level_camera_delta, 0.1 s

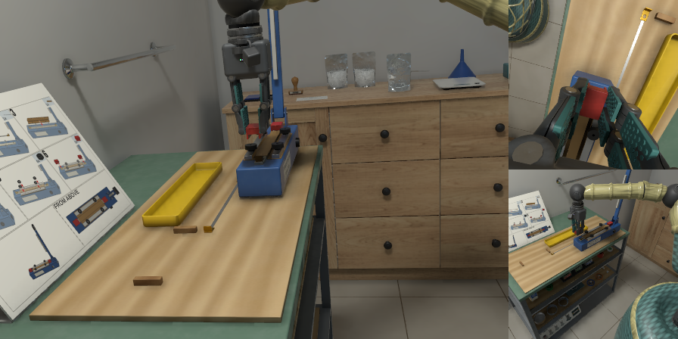R -19 192 988, 0 100 0, -99 0 17, 25. Base. Camera 353, -3 28 96, 100 10 0

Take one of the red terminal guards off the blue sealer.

R494513459500500500491
